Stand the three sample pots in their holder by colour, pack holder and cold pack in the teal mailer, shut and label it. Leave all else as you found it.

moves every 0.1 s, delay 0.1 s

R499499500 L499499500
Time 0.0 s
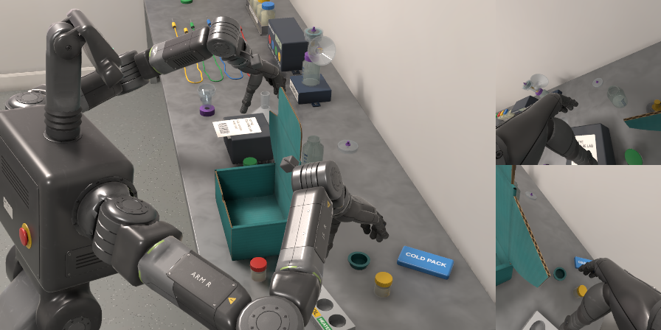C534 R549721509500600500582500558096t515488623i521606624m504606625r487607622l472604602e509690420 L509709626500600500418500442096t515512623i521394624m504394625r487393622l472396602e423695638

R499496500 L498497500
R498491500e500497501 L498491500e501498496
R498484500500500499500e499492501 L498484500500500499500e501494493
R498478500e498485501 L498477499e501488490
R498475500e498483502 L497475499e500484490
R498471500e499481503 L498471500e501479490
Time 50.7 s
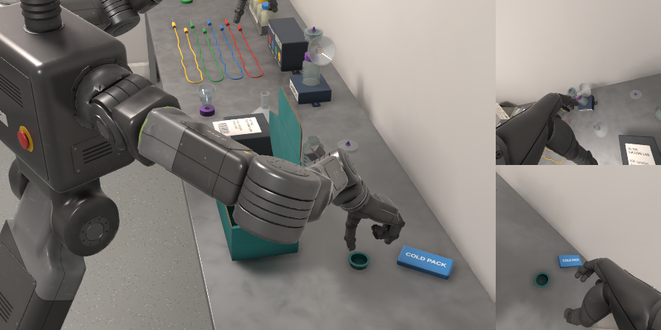C534 R559718507500600500593500537060t515510625i524584625m506584625r490540566l478539560e507635432 L503662655500600500425500434096t515512623i524395624m506394625r490460566l479461560e418658643

hold
hold
hold
hold
hold
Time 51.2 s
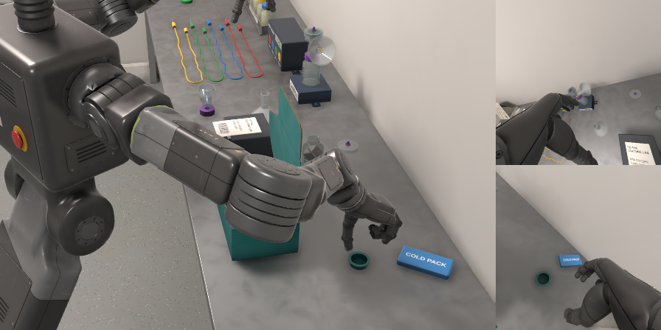C534 R558718507499600501593500537060t515510625i524584625m506584625r490540566l478539560e507636432 L503662655500600500425500434096t515512623i524395624m506394625r490460566l479461560e419657642

hold
hold
hold
R505501503500497500500t500495500i500504500m500504500
R512503506500493500500t500492500i500508500m500508500
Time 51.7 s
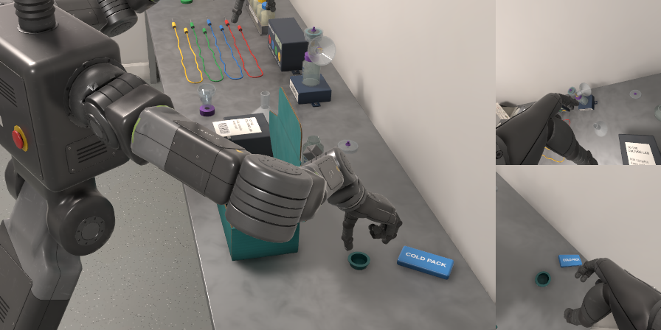C534 R559718507500600500593500538061t515509625i524585626m506585625r490540566l478539560e507636432 L503662655500600500425500434096t515512623i524395624m506394625r490460566l479461560e419657642

R522505511500487500500
R530507515500482500500
R537509518500478500500
R541509519500475499500
R543510520500474498500
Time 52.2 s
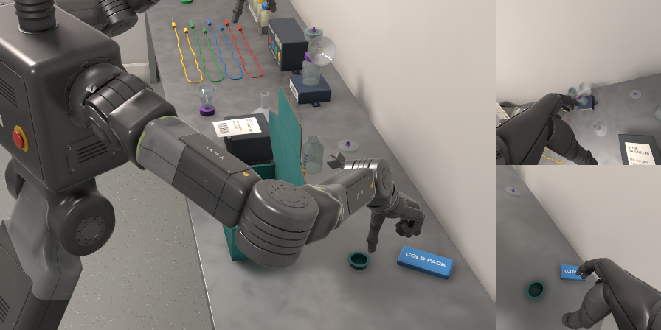C534 R575723515499600500576501565076t515502625i524592626m506592625r490540566l478539560e511654438 L503662655500600500425500434096t515512623i524395624m506394625r490460566l479461560e419657642

R542510520500475498500
R539510520500476499500
R534508517499479499500
R525505512499484498500
R515503507500490498500
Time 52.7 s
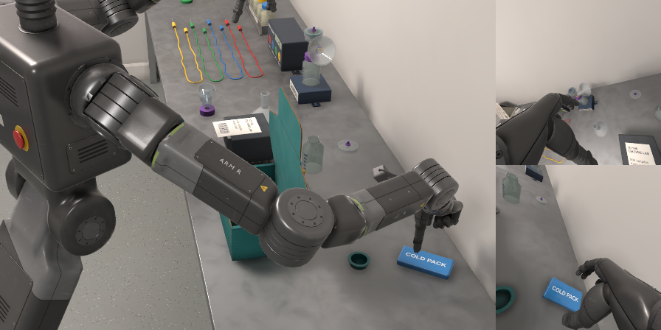C534 R593728524499600500547500588076t515502625i524592626m506592625r490540566l478539560e519670461 L503662655500600500425500434096t515512623i524395624m506394625r490460566l479461560e419657642

R506501502500495499500
R501499500
hold
hold
hold
hold
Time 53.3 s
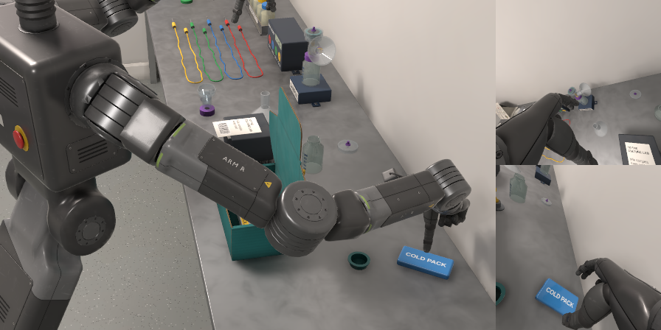C534 R595728525500600500543500590076t515502625i524592626m506592625r490540566l478539560e521671464 L503662655500600500425500434096t515512623i524395624m506394625r490460566l479461560e419657642

hold
R499498499
hold
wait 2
R498505500
R498513500
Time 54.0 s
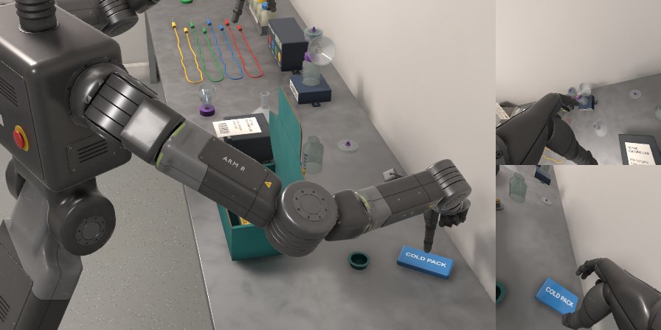C534 R595729525500600500543500590076t515502625i524592626m506592625r490540566l478539560e520671464 L503662655500600500425500434096t515512623i524395624m506394625r490460566l479461560e419657642

R497523501
R497528502
R497528501
R498525501
R499520500
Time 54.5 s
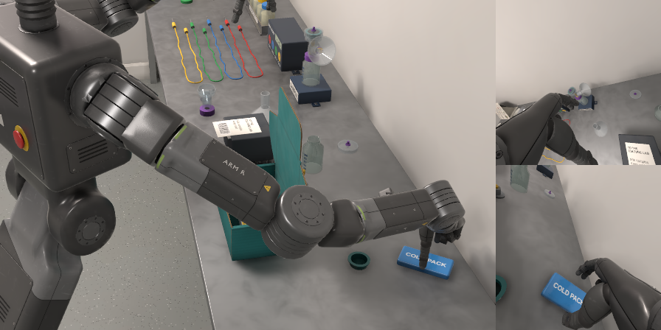C534 R595742525500600500543500590076t515502625i524592626m506592625r490540566l478539560e519676469 L503662655500600500425500434096t515512623i524395624m506394625r490460566l479461560e419657642

R498515500t500502500i500498500m500497500
R499508500t500508500i500492500m500492500
Rt500511500i500489500m500488500
R499499500t500511500i500489500m500488500
Rt500510500i500488500m500488500
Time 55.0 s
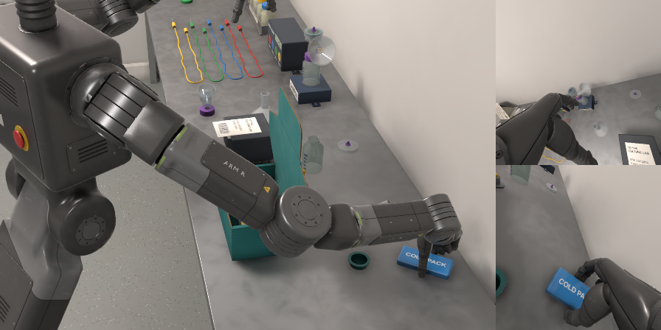C534 R595747525500600500543500590055t515511625i524582626m506581625r490540566l478539560e519678472 L503662655500600500425500434096t515512623i524395624m506394625r490460566l479461560e419657642

Rt500510500i500493500m500495500
Rt500501500i500499500m500499500
Rt501510499i499497499m500497499r500501498l501500498
R498494500500499500500t501518498i499493499m500492498r500500497
R498487500t501520497i499491499m500490498l501500497
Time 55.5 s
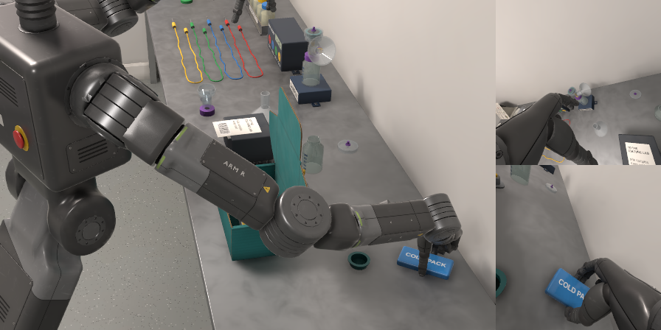C534 R595747525500600500542500591051t515513625i524579625m506579626r490540565l479539558e519678472 L503662655500600500425500434096t515512623i524395624m506394625r490460566l479461560e419657642

R499474500t501522496i499488498m500488497r500500497
R499461499r500500497l501500498
R498452500r500500497l501500498e504479482
R498449500m499488497r500500497l500500498
R498455501
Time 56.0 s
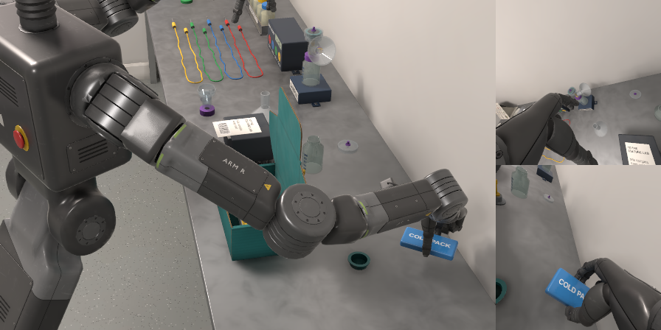C534 R595728525500600500542500591050t515513624i524578625m507578625r490540561l479540555e520670464 L503662655500600500425500434096t515512623i524395624m506394625r490460566l479461560e419657642

R499467501r500501497l500500498
R499481501
R499491499
Rm500489497r500501498l500501498
R498498500
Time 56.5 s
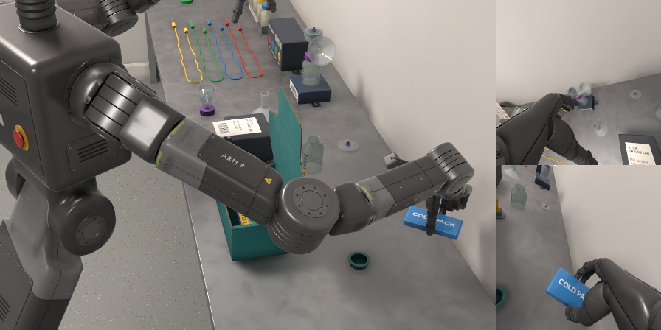C534 R595720525500600500542500591050t515513624i523578625m506578625r490541557l479540552e521667462 L503662655500600500425500434096t515512623i524395624m506394625r490460566l479461560e419657642

hold
Rr499501499l500501499 B499500499
B494505491
B483515476
B472527458
B463536445
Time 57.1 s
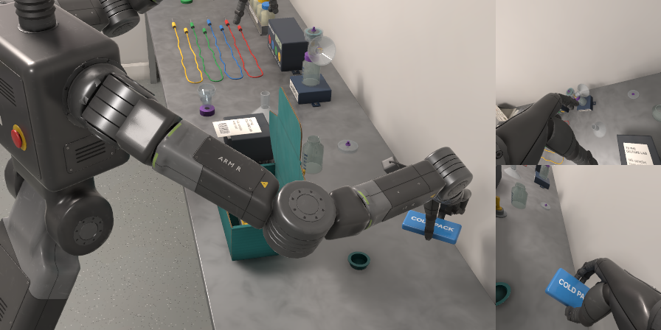C534 R590721518499600500546501589050t515513624i523578625m506578625r490542556l478541551e508667455 L505663651499600500422499437096t515512623i524395624m506394625r490460566l479461560e417657642

B458540438
B457541437
B460537442
B468530452
B479520467
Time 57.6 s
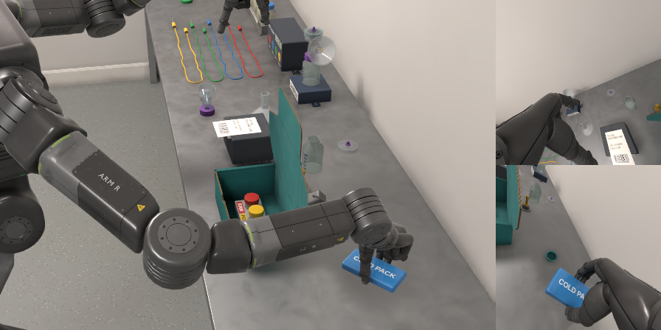C534 R553719483500600500563500577050t515513624i523578625m506578625r490542556l478541551e464667440 L496662632500600500411500454096t515512623i524395624m506394625r490460566l479461560e412657640

B491509485
hold
hold
hold
hold
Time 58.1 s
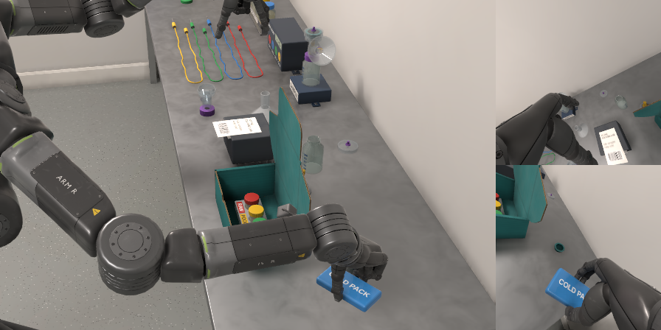C534 R548720478500600500566500575050t515513624i523578625m506578625r490542556l478541551e459667438 L498663628500600500409500458096t515512623i524395624m506394625r490460566l479461560e412657640

hold
hold
hold
hold
hold
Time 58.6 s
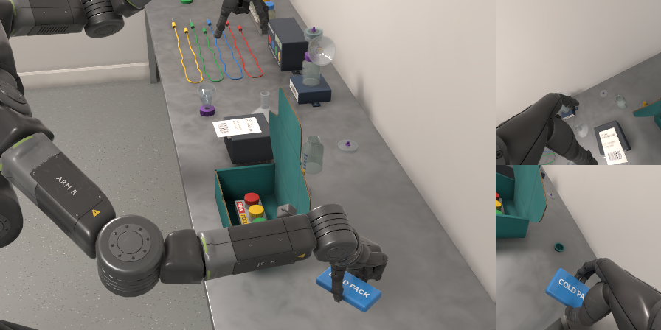C534 R547719478500600500566500575050t515513624i523578625m506578625r490542556l478541551e458667438 L496662628500600500409500458096t515512623i524395624m506394625r490460566l479461560e412657641

hold
R491497505500501500500
R482497510500502500500
R471497518500503500500
R463497525500504500500
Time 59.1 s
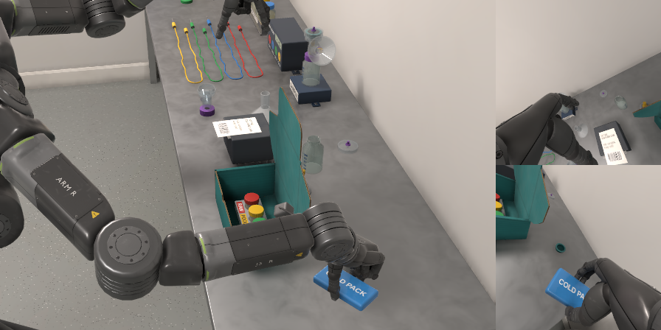C534 R543720480500600500568500574050t515513624i523578625m506578625r490542556l478541551e455666434 L497662628500600500409500458096t515512623i524395624m506394625r490460566l479461560e412657641

R456497531500504500500
R454497535500505500500
R455496538500505500500
R458496541500505500500
R461496544501506500500
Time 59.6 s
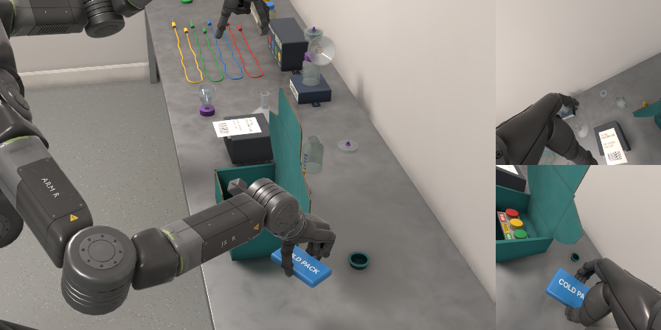C534 R522719496500600499573500568050t515513624i523578625m506578625r490542556l478541551e448663426 L496662628500600500409500458096t515512623i524395624m506394625r490460566l479461560e412657641

R465496547501507501500
R471496550500509501500
R476496552500510500500
R481497554500512500500
R486497556500514500500
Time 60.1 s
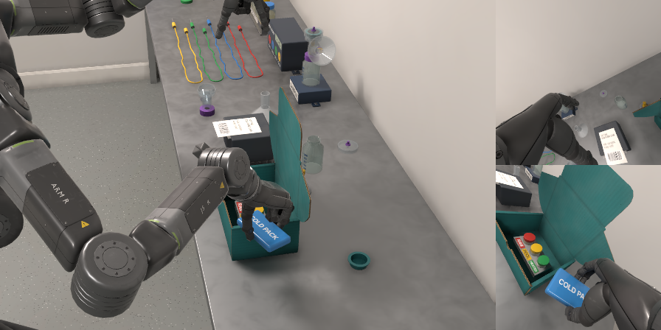C534 R507718521500600500582500557050t515513624i523578625m506578625r490542556l478541551e453676438 L497662628500600500409500458096t515512623i524395624m506394625r490460566l479461560e412657640

R491497558500516500500
R496498557500517500500e519525564
R499499555500518500500
R502500548500517500500
R502500537500514500500
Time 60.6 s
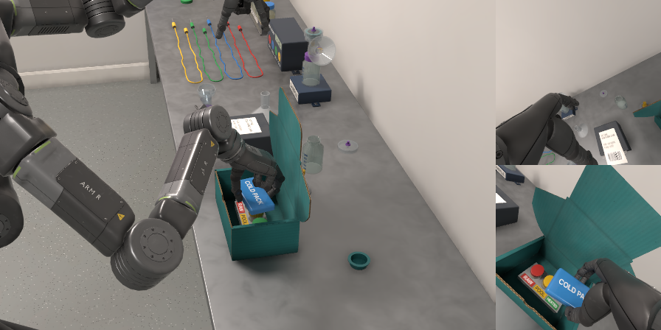C534 R504717549499600500595501530050t515513624i523578625m506578625r490542556l478541551e461688469 L497662628500600500409500458096t515512623i524395624m506394625r490460566l479461560e412657640

R501499524500509499500
R500499511500504499500
R499499503
hold
hold
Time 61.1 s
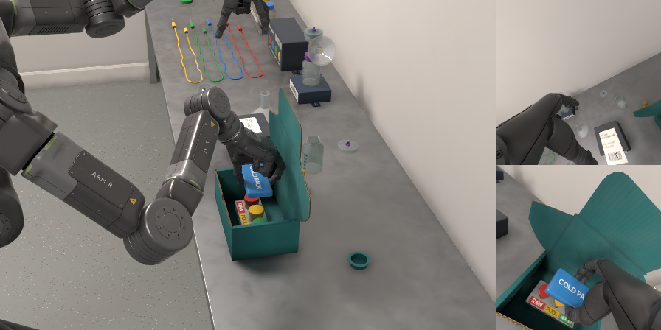C534 R505718558500600500598500519050t515513624i523578625m506578625r490542556l478541551e462690478 L496662628500600500409500458096t515512623i524395624m506394625r490460566l479461560e412657640

hold
R499508500
R499517500
R499528499
R499531499
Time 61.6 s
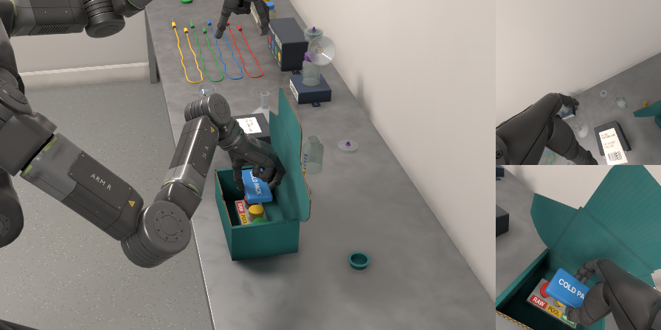C534 R505724558500600500598500520050t515513624i524578625m506578625r490542556l478541551e460692478 L496662629500600500409500458096t515512623i524395624m506394625r490460566l479461560e412657640

R499528499
R499518500
R499512500e499501500
R499508500t501516498i500492499m499491498r500501500
R500505500t500505500i500497500m500497500
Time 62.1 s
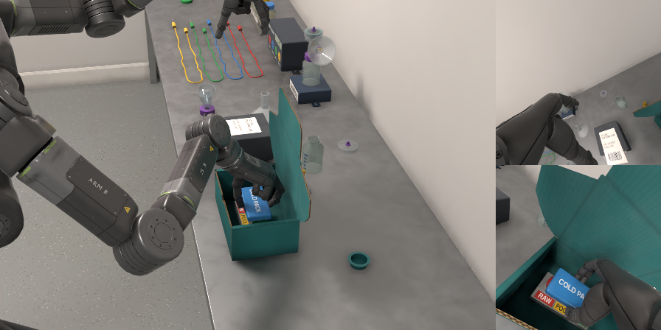C534 R505734558500600500598500520050t515513624i524578625m506578625r490542556l478541551e457694477 L496662628500600500409500458096t515512623i524395624m506394625r490460566l479461560e412657640

Rt500499500i500501500m500501500r500499500
R499500500500501500500t500499500i500502500r500499500
Rt500499500i500502500m500502500
Rt500498500i500502500m500503500
Rt500495500i500506500m500507500r500500501l500499501
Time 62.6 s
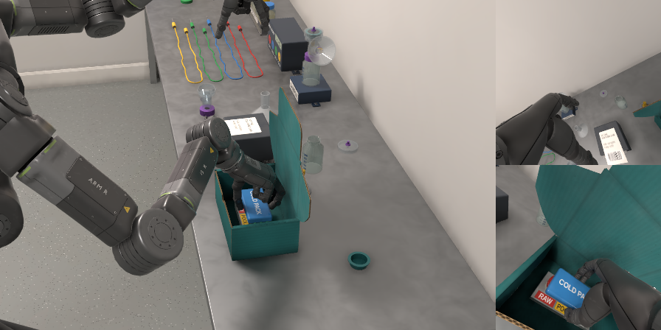C534 R505735558500600500598500519055t515510625i524580625m506580625r490542556l478541551e457694477 L496662628500600500409500458096t515512623i524395624m506394625r490460566l479461560e412657640

Rt500493500i500508500m500508500r500498503l500499503
Rt500496500r500499506
Rr500499504l501499506 Lt501499500i500499500
Rr500500503l501500504 Lt524485503i500491496m500495499r500500502
Rr500500502 Lt552455494i501478488m500483497r499497524l500502507
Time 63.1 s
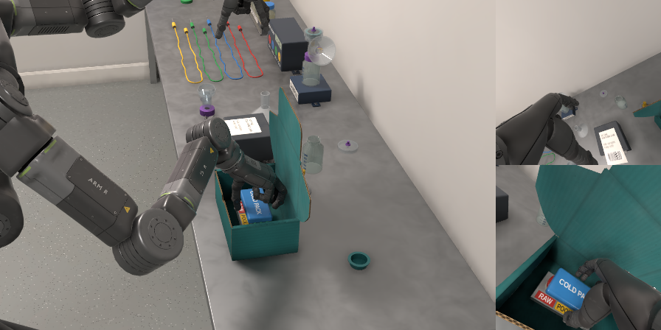C534 R505735558500600500598500519068t515505625i524588625m506588625r490540562l478540556e457695477 L496662628500600500409500458096t520510624i524393624m506393625r490460566l479461560e412657640

Rr500500502l500500502 Lt558426475i502471481m499470490r495464552l495488533
Rr500500502 Lt531410456i503469475m498462481r491412541l485451543
Rr500500502 Lt492422456i502480482m498475486r493402510l480420520
Rr500500502l500500501 Lt477452471m499486489r497432484l483429494
Rr500500502l501500501 Lt483482491m500493493l494460481
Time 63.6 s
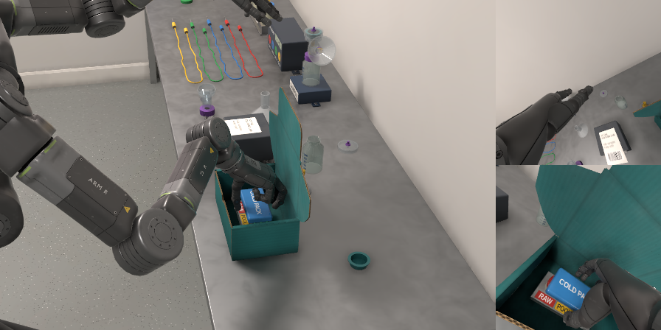C534 R505735558500600500598500519068t515505625i524588625m506588625r490540565l478540559e457695477 L496662628500600500409500458031t565402576i526361602m504352608r482365607l460391597e412657640

Lt490495499r500491492l500488489
R499496499l501499501 L499499498500501500500t496498499r500494494l501496496
R499489499 L500501492498505499500t497498499l501498498
R499479499 L503504482497510498500t499500500r500497496
R499467499 L506508471495517496500t500499500r500498498
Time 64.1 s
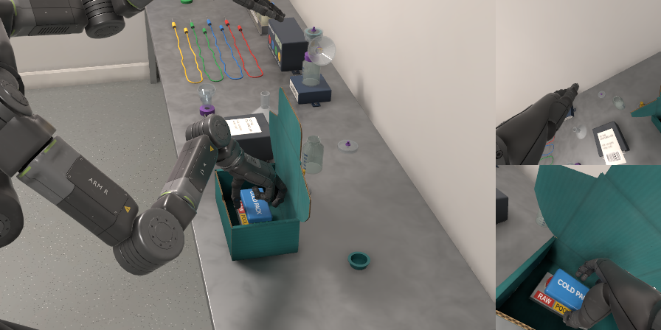C534 R505731558500600500598500519068t515505625i524588625m506588625r490540566l479539560e458694477 L497663625501600498407500464028t556396575i526360602m504347602r483357600l460378585e412659640

R499459495502500501500t500503500i500496500m500496500 L508510461493522495500r500497497
R498459484508502504500t500509500i500490500m500490500 L509512456491526494500
R499463470515504507500t500511500i500488500m500488500 L510513453490528494500t500500499r500498498
R499471457521506509500t500511500i500488500m500488500e488493446 L510513452491528494500t499499500
R500476449525507509500t500510500i500495500m500495500e479492435 L511512452491528494500t493497501
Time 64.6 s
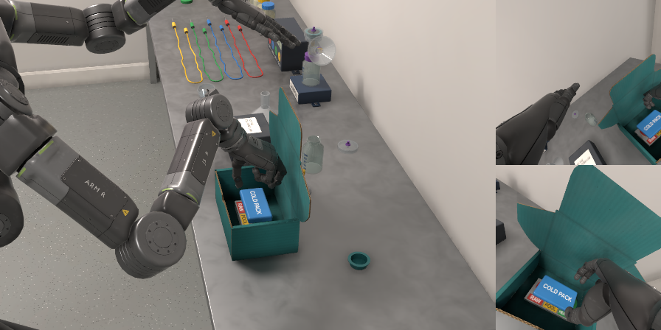C534 R505713548493598518599505515046t515515625i524576625m506576626r490540566l479539560e458690464 L503669603506598482401507507028t557397574i526360602m504347602r482354596l460378585e413667634

R501481446526509507500t500508500i500495500m500495500e469491430 L511513452491528494500t498499501
R503486446527510505500t500501500i500498500 L511514453490528494500t498499500r500501501
R507490449526511502500t500499500i500499500m500499500 L511513454490527494500t499500500r500501501
R511495452526513499500t500501500i500499500m500499500 L511513455490527494500r500501501
R516498459525514496500t501510498i499496499m500496498r500500499l500501499 L510512457491526494500t499500500i500497496
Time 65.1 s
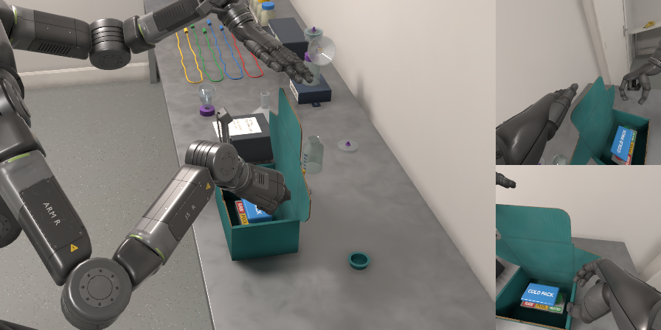C534 R508706523494579561600508500037t515520625i524572625m506572626r490540566l479539560e439684432 L509676578502593464417521551027t553395574i526360601m504347602r482354597l460378585e420670621

R522500465524515494500t500503500i500498500m500498500r500501500 L509511462492523494500t503501500e517488473
R528500472523517493500t500505499i500497500m500497499r500500499l500500499 L507507472494517495500e514484482
R531501479521518492500t499497501i500501501m500501501r500500501l500500501 L504504484497510497500e509486490
R532500487519518492500i500501500 L501501494498505498500e505493495
R530499493516516493500
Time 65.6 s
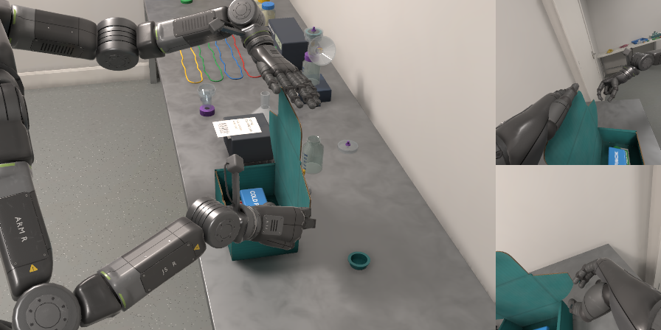C534 R523706510523549584596501473031t515524624i523570626m506569625r490540566l479539560e424694432 L512680565497590456435532569028t556396574i526360601m504347602r482355597l460378585e426664613

R523498498511512495500t500499500 L498499501500500500500
R515497500507508496500
R506498501503504498500
hold
hold
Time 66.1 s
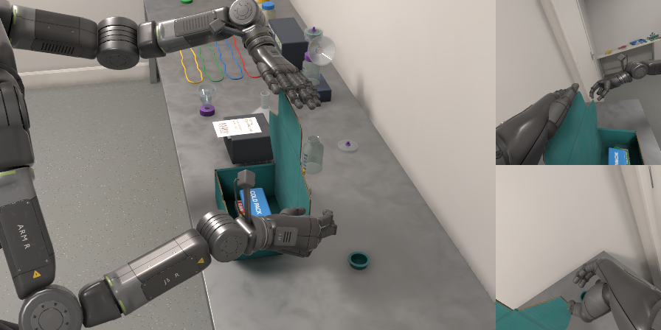C534 R531705510536537586592500462032t515523624i524570625m506570625r490540566l479539560e423702442 L512680565497590456435532569028t556396574i526360601m504347602r482355597l460378585e426664613

hold
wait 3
L497498502
hold
hold
hold
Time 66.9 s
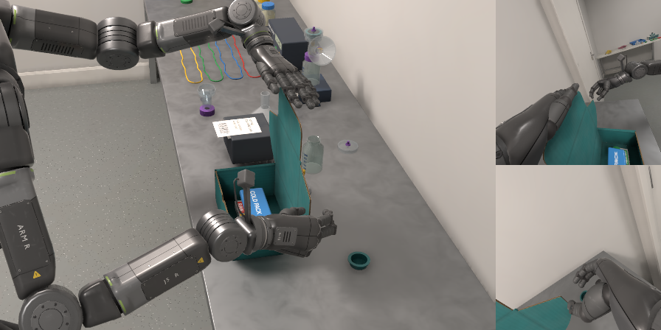C534 R531705510536537586592500462032t515523624i524570625m506570625r490540566l479539560e423702442 L512680565497590456435532569028t556396574i526360601m504347602r482355597l460378585e426664613

L497504500e498501503
L495510500e496504507
R498499501 L493515500500500499500e493510507
L491516500500499498500e491515508
L488514499501499494500e487521509
L485513499502500491500
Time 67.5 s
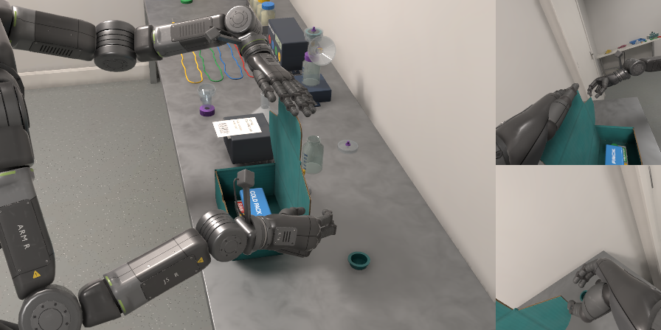C534 R531705510536537586592500462032t515523624i524570625m506570625r490540566l479539560e423702442 L510686565499590456435533568029t556396574i527358599m504347602r482355597l460378585e421670618

L484513497503500486500i500497496
L483514497504500483500i501497496m500500499
L482520497504500480500i500497497
L483525498505500478500i500497497m500502502
L485532498505500478500
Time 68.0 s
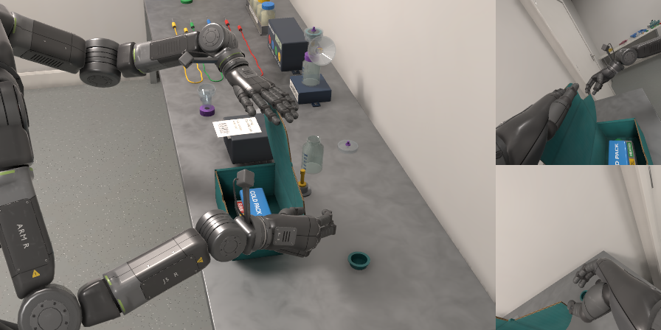C534 R531705510536537586592500462032t515523624i524570625m506570625r490540566l479539560e423702442 L503693564525589461446546570029t556396574i527359600m504345600r482355597l460378585e408686623

L490539499505500478500i499498497
L497545500504500479500i499498497
R502500501 L505541501504500479500m500502503r500501501
L510534503504500478500m500502503
L513529503504500477500m500503503
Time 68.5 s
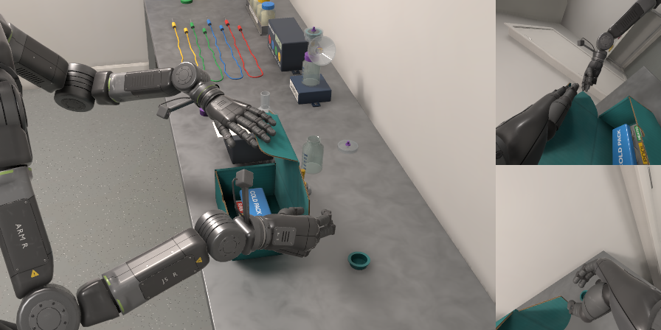C534 R531705510536537586592500462032t515523624i524570625m506570625r490540566l479539560e423702442 L502709563559575469467557575030t556396574i527357598m504345600r483355598l460378585e395700619

L515525504504500477500m500503504
L518521504504500477500i499498498
L519517505504500478500m501504505
L519514505504499480500i498498497m502504505
L515510504503499485500
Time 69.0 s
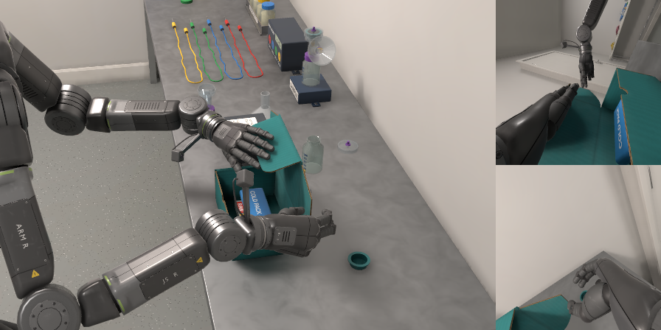C534 R531705510536537586592500462032t515523624i524570625m506570625r490540566l479539560e423702442 L511718565583548472492560580030t556396574i527357597m503345601r483356598l460378585e395705604

L510507503502499491500e509497491
L504502502502500496500m503505505
L500500502501500499500
L495495502500500504500i499499499e496500511
L490490503499499509500i499499499m503504504e491500522
